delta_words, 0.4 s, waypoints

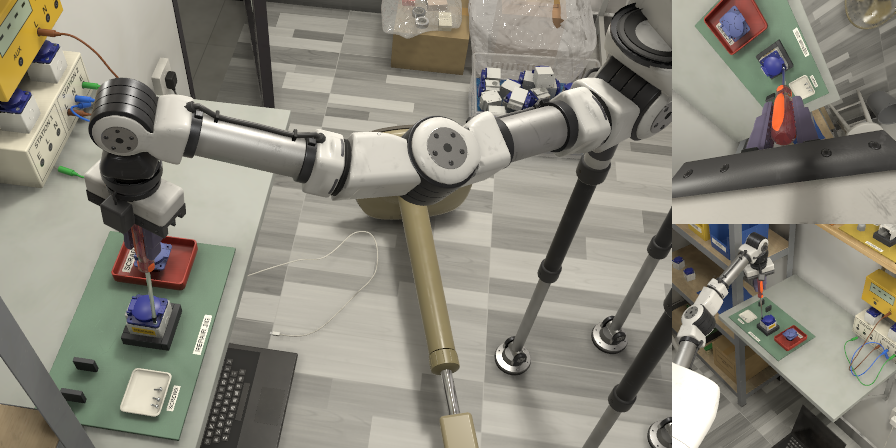R -247 811 595, -10 99 -2, 88 8 -46, 22. Base. Camera 1066, 0 79 61, 100 0 0

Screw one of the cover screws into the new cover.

R left 2 down 10 tipnear 1 cw 10 tipright 1 close 22
